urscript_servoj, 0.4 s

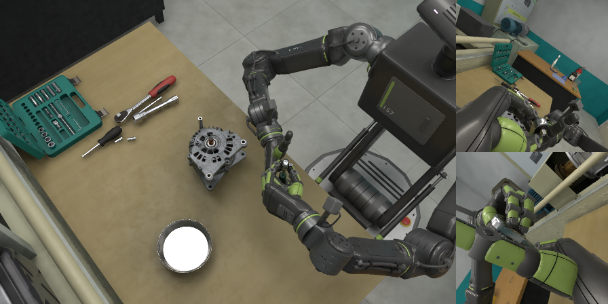R joints 44 43 -35 117 90 -37 73, 457 -25 1026, -21 98 -5, 97 21 -9, 31, tips 123 5 34, 22 52 90, 5 52 94, -12 49 89, -29 47 75. L joints 78 10 -39 62 115 -81 26, 492 -68 1102, -72 -60 -35, -64 77 -1, 7, tips 14 -35 124, 23 -58 126, 6 -57 125, -10 -43 56, -22 -42 51. Torso joints 297. Camera 855 181 1968, -30 -37 -88, -76 65 -1
servoj([0.7750, 0.7588, -0.6184, 2.0416, 1.5646, -0.6491, 1.2769]) # right
rq_move(171) # right
set_thumb([0.123, 0.005, 0.034]) # right
set_index([0.022, 0.052, 0.090]) # right
set_middle([0.005, 0.052, 0.094]) # right
set_ring([-0.012, 0.049, 0.089]) # right
set_little([-0.029, 0.047, 0.075]) # right
servoj([1.3601, 0.1747, -0.6811, 1.0868, 2.0015, -1.4106, 0.4511]) # left
rq_move(236) # left
set_thumb([0.014, -0.035, 0.124]) # left
set_index([0.023, -0.058, 0.126]) # left
set_middle([0.006, -0.057, 0.125]) # left
set_ring([-0.010, -0.043, 0.056]) # left
set_little([-0.022, -0.042, 0.051]) # left
set_torso([0.297])

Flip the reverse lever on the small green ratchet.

rq_move(184) # right
set_thumb([0.123, 0.004, 0.033]) # right
set_index([0.021, 0.047, 0.082]) # right
set_middle([0.005, 0.047, 0.086]) # right
set_ring([-0.011, 0.044, 0.081]) # right
set_little([-0.027, 0.043, 0.069]) # right
rq_move(255) # left
set_thumb([0.015, -0.056, 0.116]) # left
set_index([0.022, -0.049, 0.122]) # left
set_middle([0.006, -0.046, 0.120]) # left
set_little([-0.021, -0.042, 0.051]) # left
